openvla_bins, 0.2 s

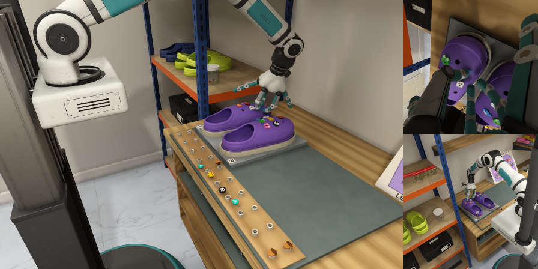R 231 -109 1054, -22 73 65, -15 63 -76, 24, tips 0 -19 146, 113 -37 129, 12 16 147, -12 16 146, -113 -37 129. Base. Camera 541, -5 -87 -49

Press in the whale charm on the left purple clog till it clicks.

126 132 132 128 128 128 40 128 128 128 128 128 128 128 128 128 128 128 128 128 128 128 128 128 128
